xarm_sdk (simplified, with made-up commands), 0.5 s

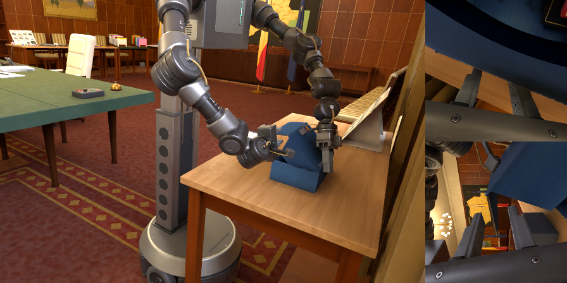R 452 -146 162, -3 100 0, 22 1 -98, 33. L 622 -80 66, 30 -37 -88, 9 93 -36, 36. Base. Camera 772 -1060 469, -51 79 -35, 83 56 7
right.set_servo_cartesian([452.3, -145.7, 161.8, -89.7, -12.6, 1.5])
right.set_gripper_position(254)
left.set_servo_cartesian([622.2, -80.0, 65.8, -157.9, 18.0, -178.4])
left.set_gripper_position(280)
base.move(0.0, 0.0, 0.0)

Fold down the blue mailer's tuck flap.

right.set_servo_cartesian([453.5, -173.1, 215.4, -89.9, 16.2, 1.7])
left.set_servo_cartesian([622.0, -80.3, 65.2, -158.0, 18.2, -178.3])
base.move(0.1, 0.0, 0.0)
